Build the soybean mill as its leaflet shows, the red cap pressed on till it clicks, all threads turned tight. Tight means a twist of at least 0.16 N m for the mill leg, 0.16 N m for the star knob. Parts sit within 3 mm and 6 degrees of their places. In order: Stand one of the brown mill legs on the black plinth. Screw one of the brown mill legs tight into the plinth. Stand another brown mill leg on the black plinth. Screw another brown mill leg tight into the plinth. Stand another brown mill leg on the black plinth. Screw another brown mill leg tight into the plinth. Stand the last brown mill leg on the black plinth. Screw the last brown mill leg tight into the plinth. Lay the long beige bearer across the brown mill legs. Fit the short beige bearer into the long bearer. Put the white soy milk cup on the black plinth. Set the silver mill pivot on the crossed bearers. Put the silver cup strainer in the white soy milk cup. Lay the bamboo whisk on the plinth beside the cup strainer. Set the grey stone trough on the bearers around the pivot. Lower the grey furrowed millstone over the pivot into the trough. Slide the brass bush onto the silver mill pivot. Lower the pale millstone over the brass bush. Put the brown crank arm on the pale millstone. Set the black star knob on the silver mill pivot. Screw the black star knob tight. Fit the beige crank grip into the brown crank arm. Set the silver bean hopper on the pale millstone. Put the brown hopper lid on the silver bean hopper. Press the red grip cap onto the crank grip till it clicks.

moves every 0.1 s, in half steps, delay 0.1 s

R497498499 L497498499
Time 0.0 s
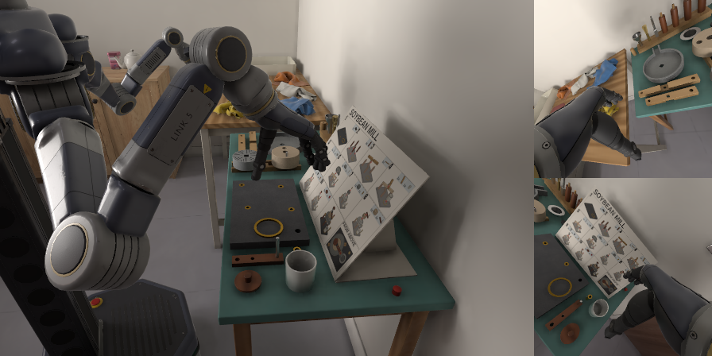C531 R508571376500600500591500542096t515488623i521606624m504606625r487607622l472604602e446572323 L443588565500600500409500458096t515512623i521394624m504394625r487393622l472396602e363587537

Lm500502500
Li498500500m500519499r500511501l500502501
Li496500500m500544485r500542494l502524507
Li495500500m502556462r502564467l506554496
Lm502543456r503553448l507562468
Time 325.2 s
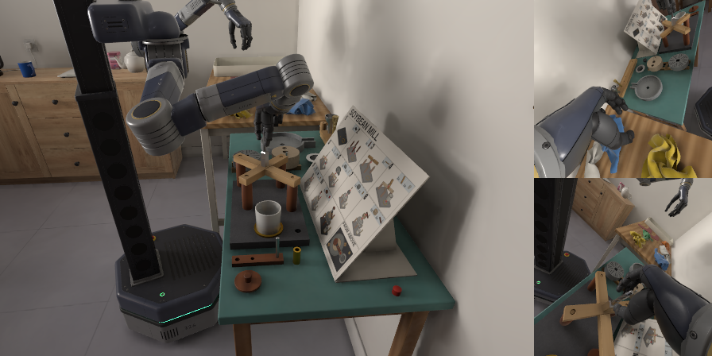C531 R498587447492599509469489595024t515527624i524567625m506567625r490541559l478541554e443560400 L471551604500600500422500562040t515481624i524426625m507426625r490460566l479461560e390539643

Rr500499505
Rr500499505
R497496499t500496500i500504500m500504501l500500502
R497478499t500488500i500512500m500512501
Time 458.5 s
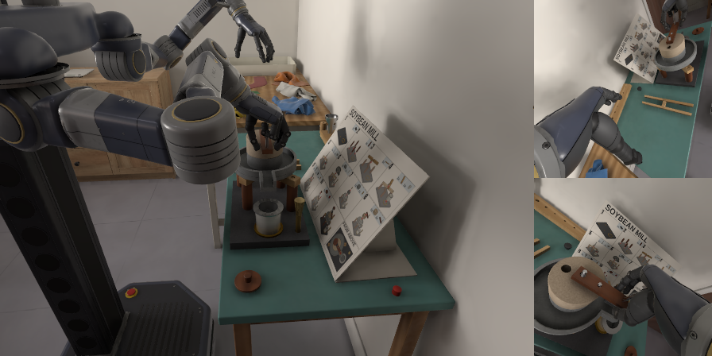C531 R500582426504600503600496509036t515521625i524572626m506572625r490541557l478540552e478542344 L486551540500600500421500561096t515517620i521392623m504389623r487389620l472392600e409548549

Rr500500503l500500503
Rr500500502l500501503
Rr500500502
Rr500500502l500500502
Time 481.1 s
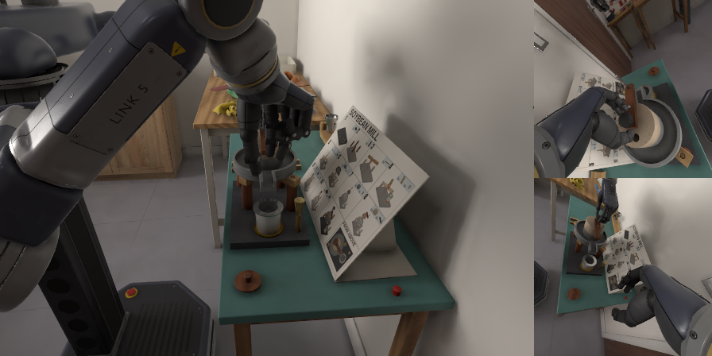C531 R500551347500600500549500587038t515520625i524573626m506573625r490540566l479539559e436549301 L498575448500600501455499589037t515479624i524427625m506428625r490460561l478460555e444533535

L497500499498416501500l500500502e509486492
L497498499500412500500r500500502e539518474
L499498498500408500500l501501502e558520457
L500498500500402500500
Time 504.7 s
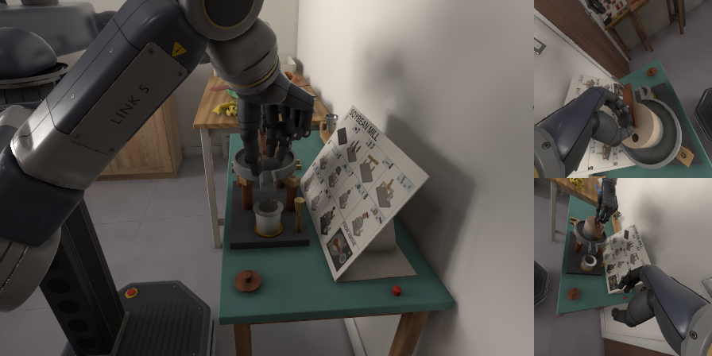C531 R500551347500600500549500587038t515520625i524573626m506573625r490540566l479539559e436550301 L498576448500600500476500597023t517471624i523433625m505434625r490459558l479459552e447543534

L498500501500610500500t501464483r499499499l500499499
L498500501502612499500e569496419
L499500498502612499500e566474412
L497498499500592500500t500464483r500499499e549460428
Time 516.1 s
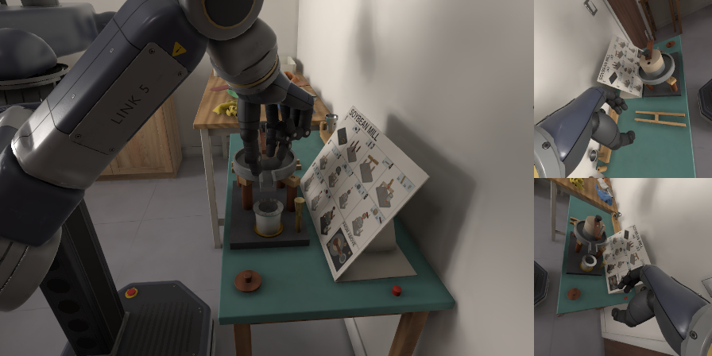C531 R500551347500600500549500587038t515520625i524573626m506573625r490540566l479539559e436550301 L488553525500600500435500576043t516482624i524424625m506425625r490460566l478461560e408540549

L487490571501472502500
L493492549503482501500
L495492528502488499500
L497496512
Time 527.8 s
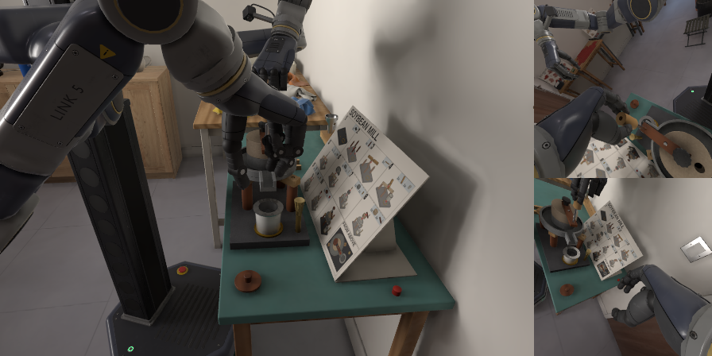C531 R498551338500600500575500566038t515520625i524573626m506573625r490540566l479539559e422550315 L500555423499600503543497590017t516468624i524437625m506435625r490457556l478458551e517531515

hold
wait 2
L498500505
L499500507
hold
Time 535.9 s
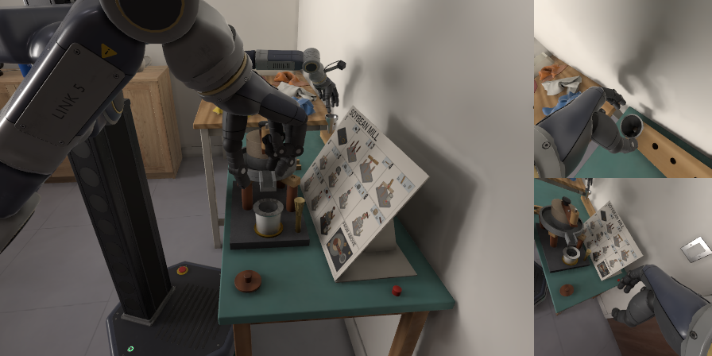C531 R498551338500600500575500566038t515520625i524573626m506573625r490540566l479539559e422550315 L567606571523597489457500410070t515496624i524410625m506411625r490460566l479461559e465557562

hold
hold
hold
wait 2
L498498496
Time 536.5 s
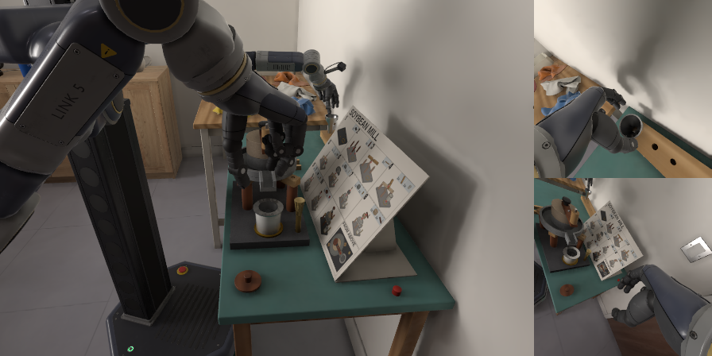C531 R498551338500600500575500566038t515520625i524573626m506573625r490540566l479539559e422550315 L568607571523597489457500410070t515496624i524410625m506411625r490460566l479461559e465557562

hold
L497498497
hold
hold
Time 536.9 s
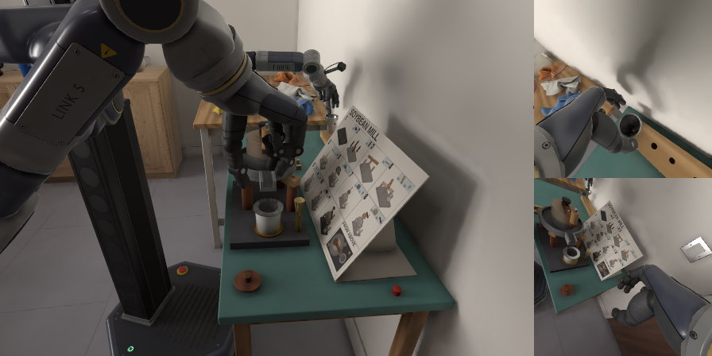C531 R498551338500600500575500566038t515520625i524573626m506573625r490540566l479539559e422550315 L568607570523597489457500410070t515496624i524410625m506411625r490460566l479461559e465557562

L498508501
L498518501
L497528499
L497532499e503510497
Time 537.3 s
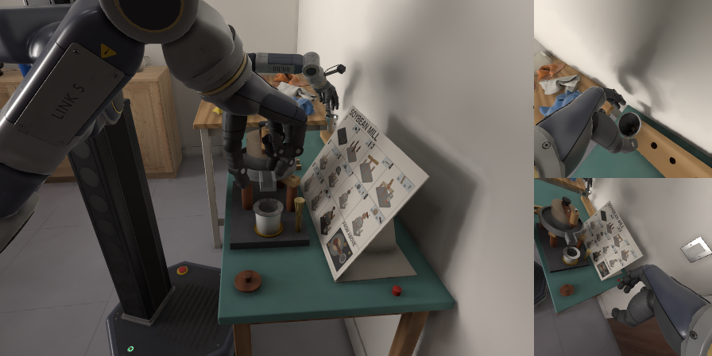C531 R498551338500600500575500566038t515520625i524573626m506573625r490540566l479539559e422550315 L568609570523597489457500410070t515496624i524410625m506411625r490460566l479461559e465558562

L498526501
L498516501
L497510499
L498504501
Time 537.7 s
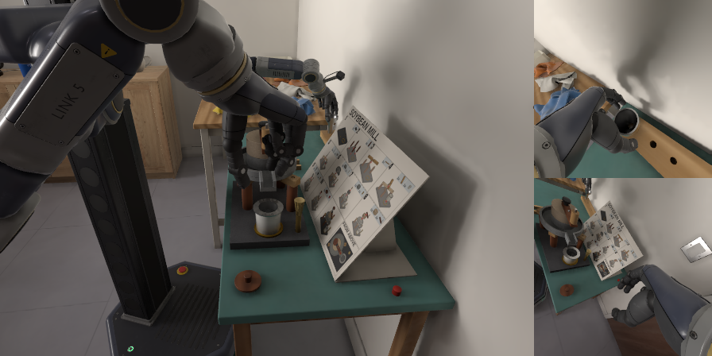C531 R498551338500600500575500566038t515520625i524573626m506573625r490540566l479539559e422550315 L567615570523597489457500410070t515496624i524410625m506411625r490460566l479461559e465561561

hold
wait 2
Lt500490500i500510500m500508500
Lt500487500i500513500m500512500
Lm500512500
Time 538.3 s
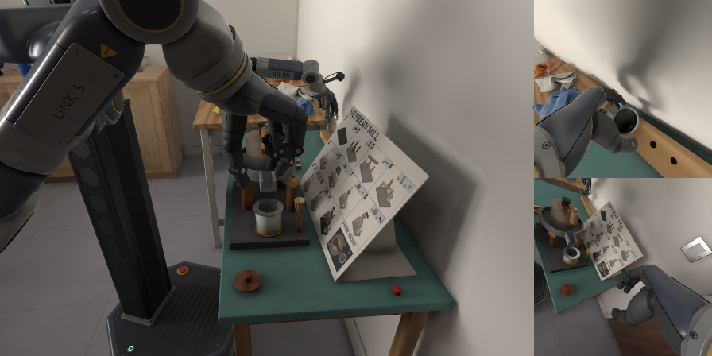C531 R498551338500600500575500566038t515520625i524573626m506573625r490540566l479539559e422550315 L568615571523597489457500410068t515495624i524412625m506412625r490460566l479461559e465561561

Lt500495500i499502500m500502500
Lt501490499i499503500m500502499r500500498l500500498
Lt501483498i499506500m500505499r500500497
L497488499i499508499m500507498l500500497
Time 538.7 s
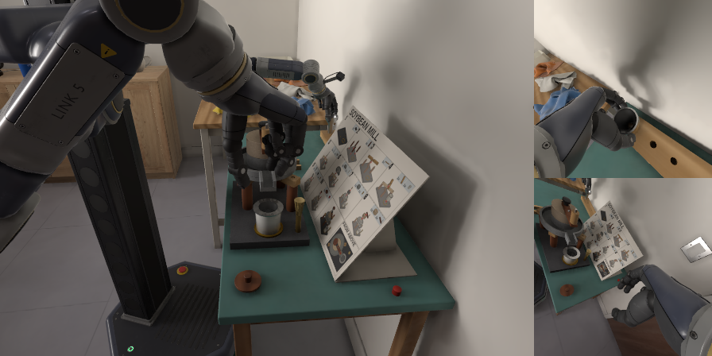C531 R498551338500600500575500566038t515520625i524573626m506573625r490540566l479539559e422550315 L568615571523597489457500410051t515486624i524420625m506420625r490460566l479461559e465561561

L497468499t501483497i499511498m500509498r500500497
L491446489499508498500m500510498r500500497l501499498
L480432469500526500500i499510499l501499498e471468515
L466430447500546500500t501483497r500500497l501499498e449466518
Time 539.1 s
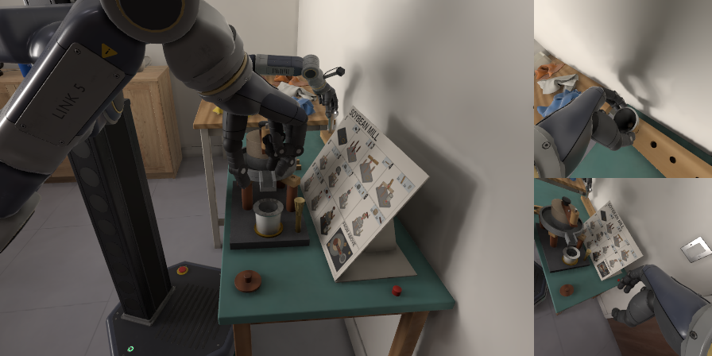C531 R498551338500600500575500566038t515520625i524573626m506573625r490540566l479539559e422550315 L567609569523597488455500411048t515484624i524421625m506421625r490460562l479460556e464559562

L452438425500566500500e435476516
L445446410500578500500r500499497l500500498e430486511
L443452405498584501500e443490505
L442454403498584501500r500499498l500500498e455496502
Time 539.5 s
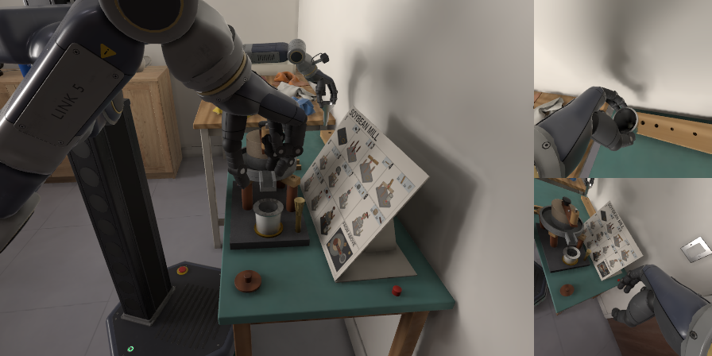C531 R497551338500600500575500566038t515520625i524573626m506573625r490540566l479539559e422550315 L557596554515597480420500440048t515484624i524421625m506421625r490460559l479459553e451553565

L442456403498584501500e476502500
L444456402498586501500r499499499l500499499e491506500
L444456402497586499500e508506499
L441456401498586501500e526502500
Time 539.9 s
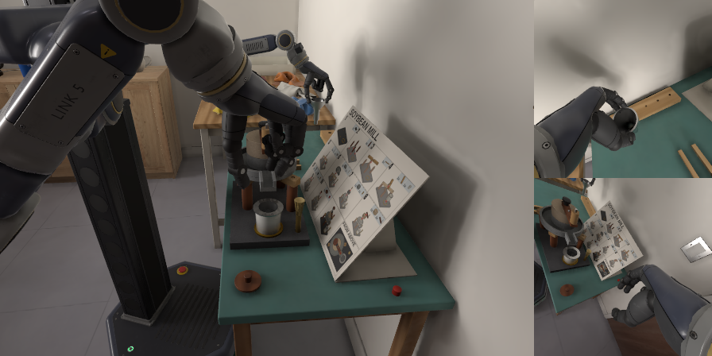C531 R498551338500600500575500566038t515520625i524573626m506573625r490540566l479539559e423550315 L544586532500597475400500499048t515484624i524422625m506421625r490459557l479459552e444553565

L441456399498586501500r500499499e541500499
L442456399498586501500e554498498
L442456399498586501500e570488495
L441456399499586503500e581486491
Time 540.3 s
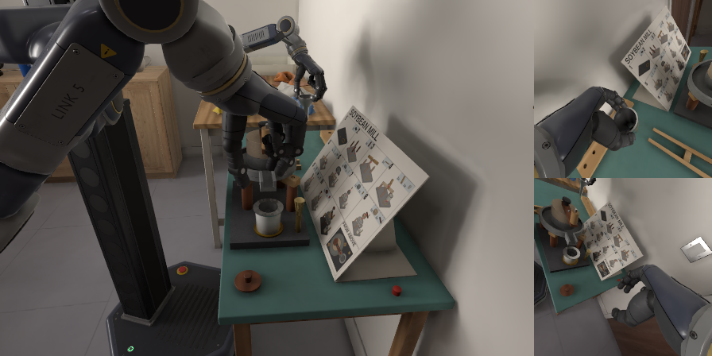C531 R498551338500600500575500566038t515520625i524573626m506573625r490540566l479539559e423549315 L531577511485597480420500560048t515484624i524421625m506421625r490458556l478458551e452553565

L441456399499584503500e593482483
L440456398498584501500e602476473
L440456398498584501500e613476459
L438456398499584503500e618470446
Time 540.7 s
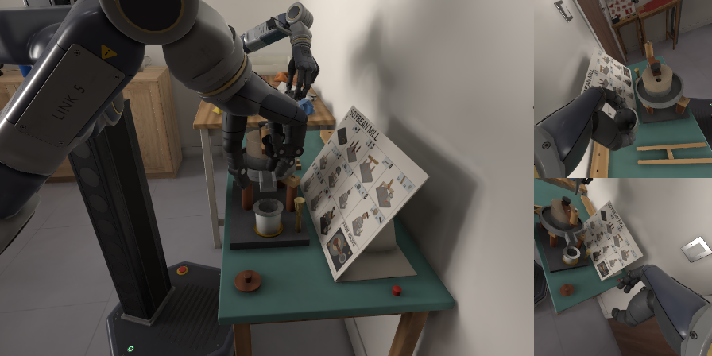C531 R498551338500600500575500566038t515520625i524573626m506573625r490540566l479539559e423550315 L518567489476597493472500596048t515484624i524421625m506421625r490457556l478458551e470548562

L438458398499584503500e622468429
L442462403498580501500e616470416
L447470414498570501500e600474408
L455484432501558502500e575482421
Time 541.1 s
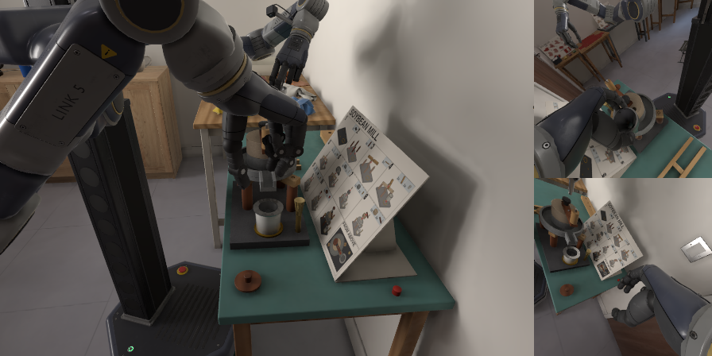C531 R498551338500600500575500566038t515520625i524573626m506573625r490540566l479539559e423550315 L506558468476597509534500594048t515484624i524422625m506421625r490457556l478458551e496541547

L465502450501544502500e554492433
L477510468498528501500
L487516486498514501500
L495516498
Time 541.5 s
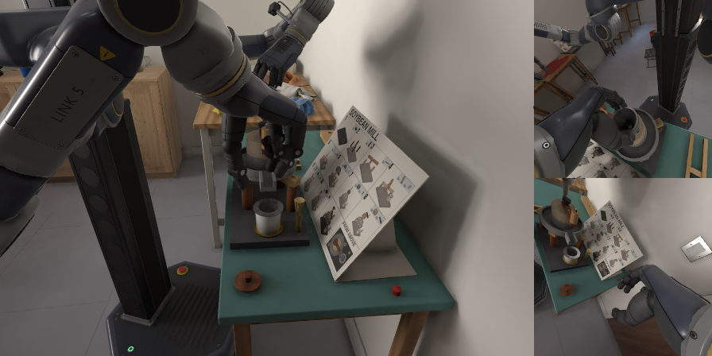C531 R497551338500600501575500566038t515520625i524573626m506573625r490540566l479539559e423550315 L498557456480597517565500576048t515484624i524421625m506421625r490457556l478458551e509539532

L498510501
hold
L498500501
hold
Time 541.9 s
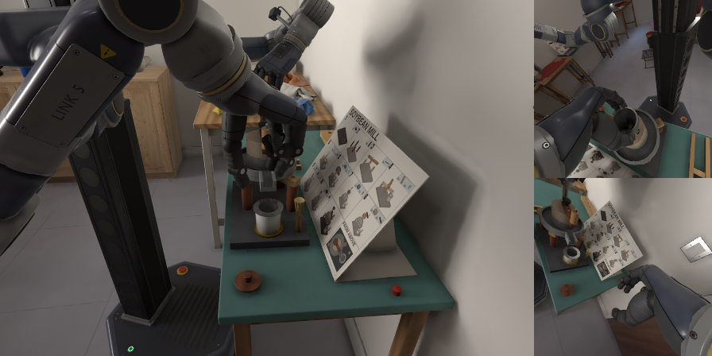C531 R498551338500600500575500566038t515520625i524573626m506573625r490540566l479539559e423550315 L498560455480596517566500575048t515484624i524421625m506421625r490457556l478458551e509540532

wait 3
L499500503t500482497i500509499m500508499
L498500505
hold
hold
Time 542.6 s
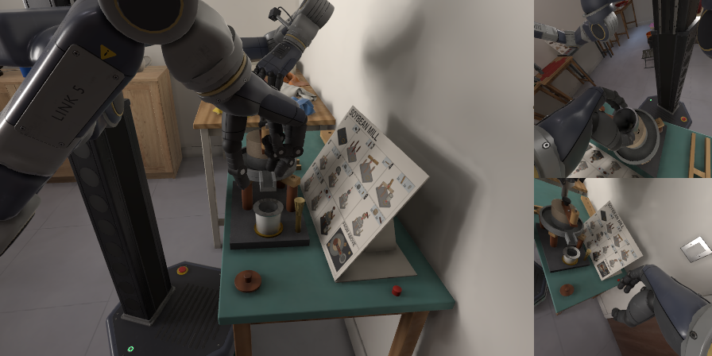C531 R498551338500600500575500566038t515520625i524573626m506573625r490540566l479539559e423550315 L498560455480597517566500575048t514484624i524422625m506421625r490457556l478458551e509541532

L498500501
hold
L499502503497500499500
L498506505494500496500
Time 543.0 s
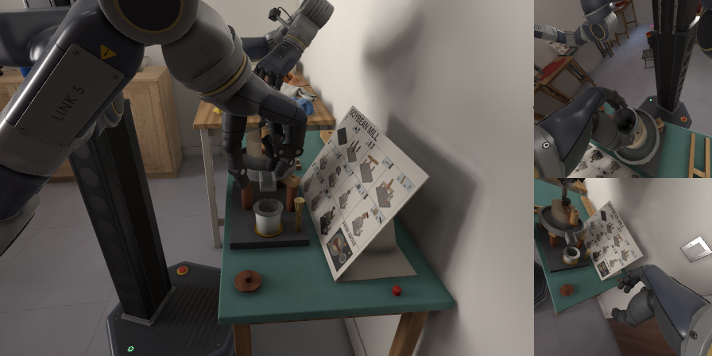C531 R498551338500600500575500566038t515520625i524573626m506573625r490540566l479539559e423550315 L498560455480597517566500575048t514484624i525422625m506421625r490457556l478458551e509541532

L496508506
L495508504t502483497
L498508501
L498508501
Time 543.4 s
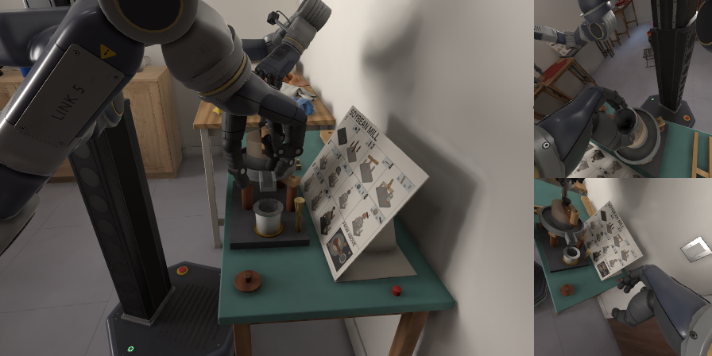C531 R497551338500600500575500566038t515520625i524573626m506573625r490540566l479539559e423550315 L498562456482597515566501575048t514484624i525422625m506421625r490457556l478458551e508543534

hold
L499502503499500498500
hold
Lt503483497i498509499
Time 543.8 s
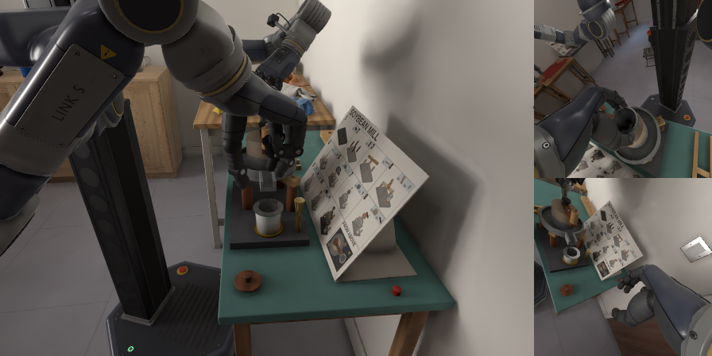C531 R498551338500600500575500566038t515520625i524573626m506573625r490540566l479539559e423550315 L498563456482597514566501575048t514484624i525422625m506421625r490457556l478458551e508544534

hold
hold
L496506502
L497510503501500502500
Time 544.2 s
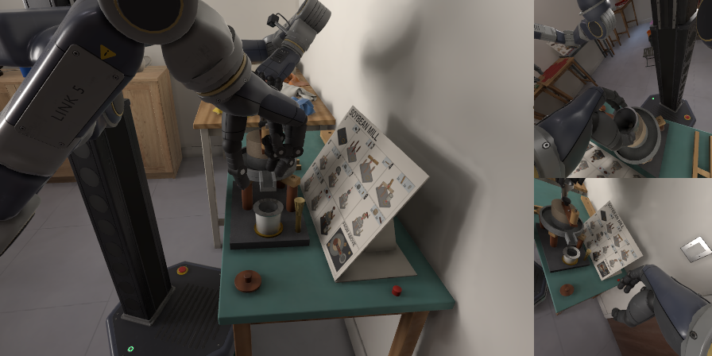C531 R498551338500600500575500566038t515520625i524573626m506573625r490540566l479539559e423550315 L498564456482597514566501575048t516484624i524421625m506421625r490457556l478458551e508544534

L499512503
L498512501
L498508501
L499504503
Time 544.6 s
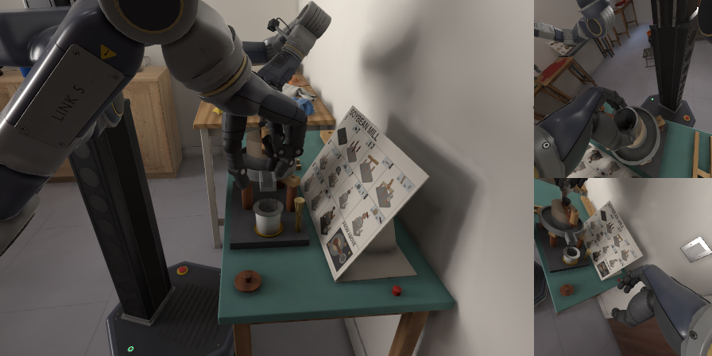C531 R498551338500600500575500566038t515520625i524573626m506573625r490540566l479539559e423550315 L498566456481597515566501575048t516484624i524421625m506421625r490457556l478458551e508546534

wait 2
Lt500487498i499507499m500506498
Lt500496500i500503500m500502500
Lt500501500i500499500m500499500
Lt500502500i500498500m500498500
Lt500503500i500496500m500497500
L498498501t500504500i500496500m500496500
Lt500508500i500493500m500493500r500501502l500501502
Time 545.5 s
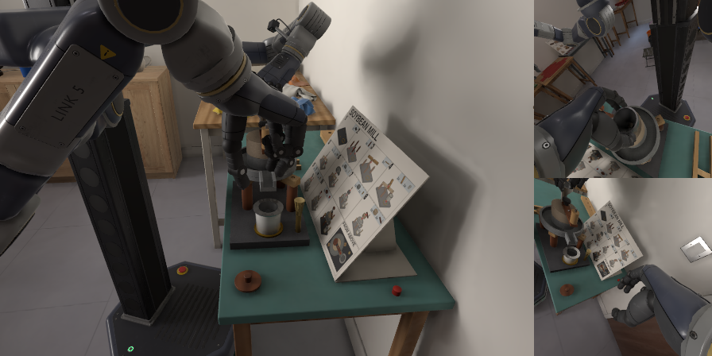C531 R498551338500600500575500566038t515520625i524573626m506573625r490540566l479539559e423550315 L498567456481597515566501575053t516486624i524419625m506419625r490457556l478458551e507546534

Lr500502506l501502506
Lr500500505
Lt499502500i500499500m500499500r500501503l500501502
Lr500500502l500500502
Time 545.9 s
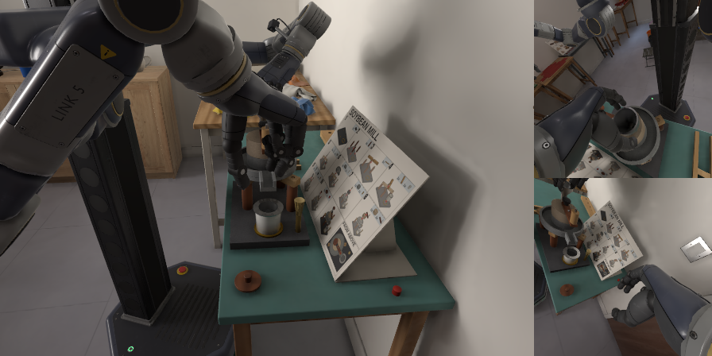C531 R498551338500600500575500566038t515520625i524573626m506573625r490540566l479539559e423550315 L498566456481597515566501575066t516493624i524412625m506413625r490459560l479460555e508546534

Lr500500502
R497502503t500504500i500497500m500497500 L499496503r500500502
R496516511500494500500t501508499i499495499 L497480503r500500502l500500502
R493534518500488500500t500503500i500497500 L499462507497498499500r500500502e499472503
R491556528500482500500t501508498i499495499m500497499r500500499 L512452527497486497500r500500502
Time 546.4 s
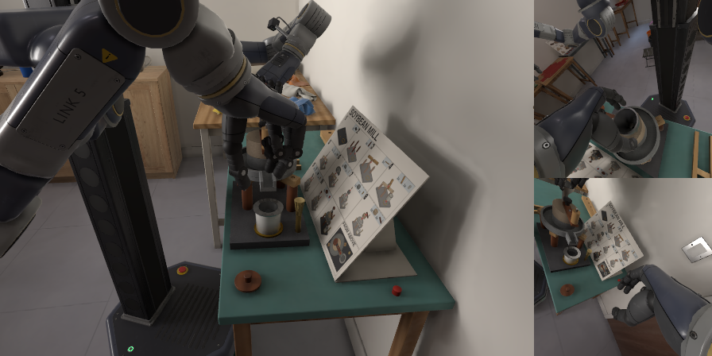C531 R497552339500600500574500567033t515523624i524571626m506571625r490540566l479539559e423551315 L498565456482597515566501575068t515495624i524412625m506412625r490459564l479461558e508545534

R488572538500476500500t500498500i500501500m501500500r500500501 L527452556498472496500
R488584547500470500500e497558514 L537466584498458495500r500501501
R488594551500466500500t499496501m500501501r500500501e493562518 L543480599497448493500
R486598552500466500500e494566522 L547488606496444491500
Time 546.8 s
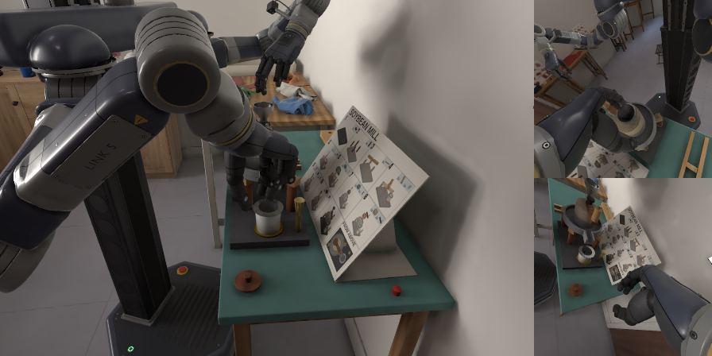C531 R495568346500600500561500579029t515525624i523569625m507570625r490540566l479539559e422563318 L503555467482598509550501587068t515495624i524412625m506412625r490459566l478461559e499541544

R485598550499466498500e496564526 L548492605498444490500
R484598548500466500500e497560528 L549494603500444491500
R485598546500468500500e496556530 L549494601502444490500
R485600546500468500500e494552531 L547494602502444490500
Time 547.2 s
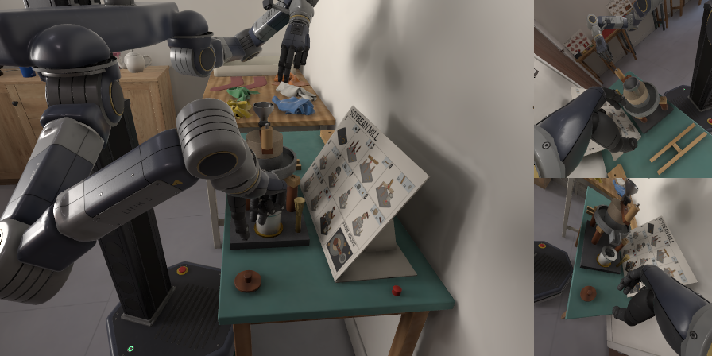C531 R492590357500600500538500592032t515523624i523570625m506570625r490540566l479539559e420577323 L514553490487599500508501600068t515495624i524412625m506412625r490460566l478461559e479544559

R487598545500470500500e494548531 L547494602502444490500
R488588538500474500500e494540527 L549496601504444489500
R489576529500480500500e495532524 L547496597505446491500
R493560518500486500500e495524518 L539494583506454493500
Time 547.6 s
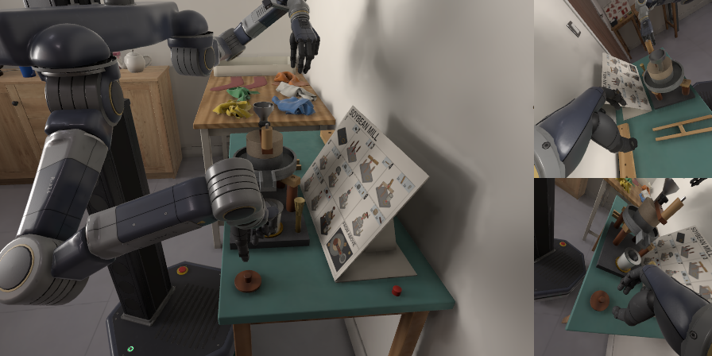C531 R490612367500600500516500599032t515523624i523570625m506570625r490540566l479539559e419587330 L526552512495600497466501594068t515495624i524412625m506412625r490460566l478461559e464544564

R497546512501492497500e496518515 L530494563506464493500
R496534506500496500500 L520496541505474496500
R496522502500498500500 L511498526503484497500
R499512498 L505498511
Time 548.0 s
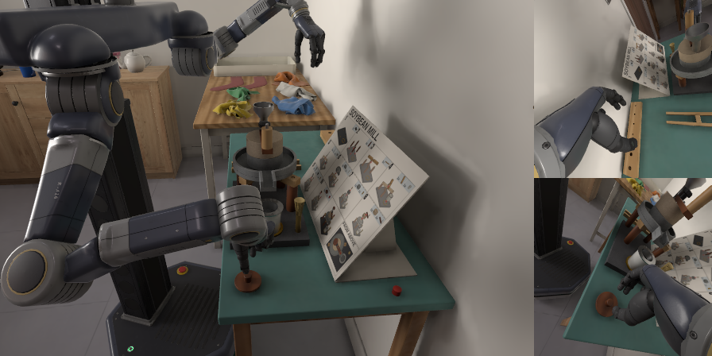C531 R489623370500600500509500600032t515523624i523570625m506570625r490540566l479539559e418592333 L533552527499600499440500580068t515495624i524412625m506412625r490460566l478461559e458542565

hold
L497498499
R498500501
hold
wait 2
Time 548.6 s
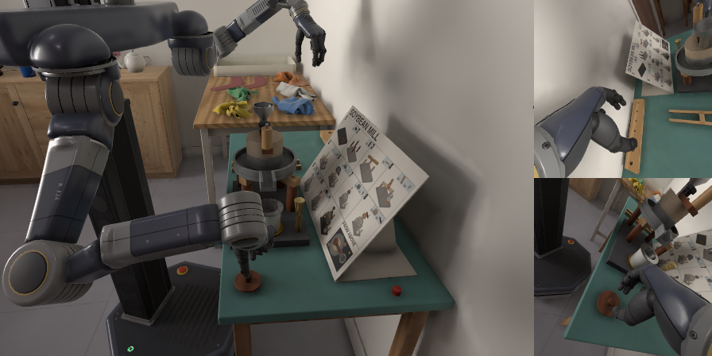C531 R489625370500600500508500600032t515523624i523570625m506570625r490540566l479539559e418592334 L534552529500600500438500578068t515495624i524412625m506412625r490460566l478461559e458542565

hold
R497500497 L498500496
L498500495
hold
L497498499
hold
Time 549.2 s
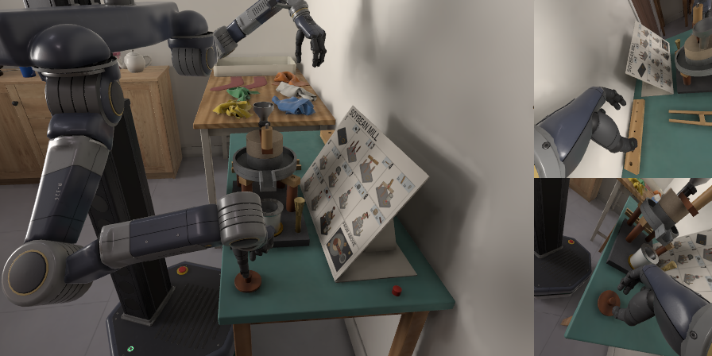C531 R489625370500600500508500600032t515523624i523570625m506570625r490540566l479539559e417593334 L534552528500600500438500578068t515495624i524412625m506412625r490460566l478461559e458542565

hold
R499508498
R499520498
R497528499
R497532499
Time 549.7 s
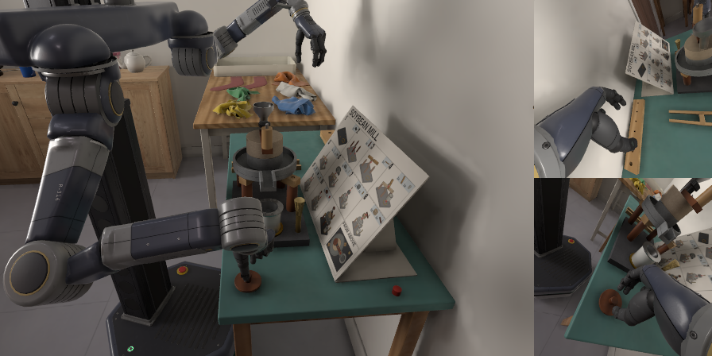C531 R489628370500600500508500600032t515523624i523570625m506570625r490540566l479539559e417593335 L534552529500600500438500578068t515495624i524412625m506412625r490460566l478461559e458542565

R497526499
R497518499
R499510498
hold
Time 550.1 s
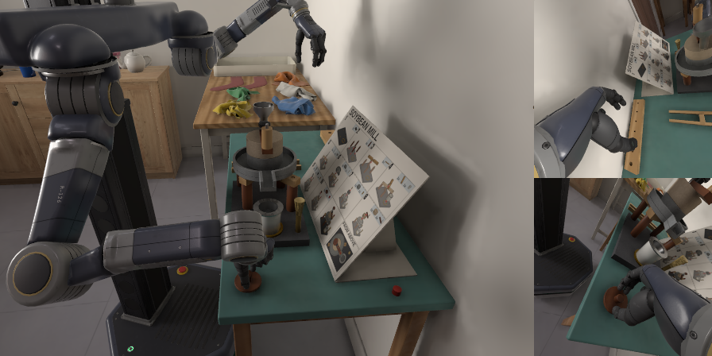C531 R489633370500600500508500600032t515523624i523570625m506570625r490540566l479539559e416595337 L534552529500600500438500578068t515495624i524412625m506412625r490460566l478461559e458542565

R498502501
hold
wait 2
Rt500509500i500492500m500491500
Rt500513500i500489500m500488500
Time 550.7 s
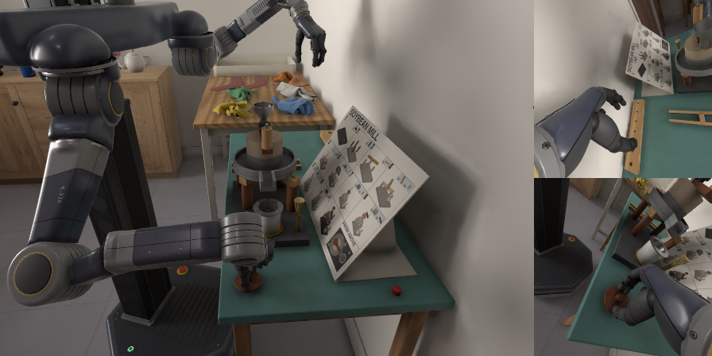C531 R489634370500600500508500600032t515523624i523570625m506570625r490540566l479539559e416596337 L534552529500600500438500578068t515495624i524412625m506412625r490460566l478461559e458542565

Rt500512500i500488500m500488500
Rt500503499i500499499m500498499
Rt501507498i499497499m500497498r500500498l500500499
Rt502514495i499495498m500494497r500500497l500500497
